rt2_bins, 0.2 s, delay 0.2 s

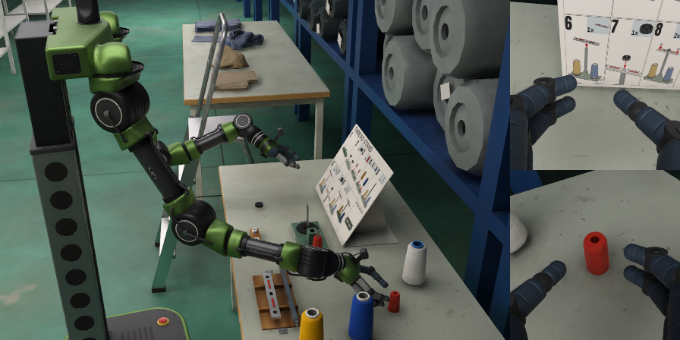R 713 -563 794, 73 -42 -54, -50 -87 0, 55, tips 0 -37 146, 12 35 147, -12 35 147. L 695 114 889, 80 -17 -57, -21 -98 0, 36, tips 0 27 146, 12 -26 146, -12 -26 147. Base. Camera 37 -1706 1802, 24 87 -44, 96 -28 -2

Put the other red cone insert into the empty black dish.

0 133 125 124 128 128 128 175 128 130 128 128 125 128 128 125 128 128 128 128 128 128 128 183 128 128 128 128 128 128 128 128 128 128 128 128
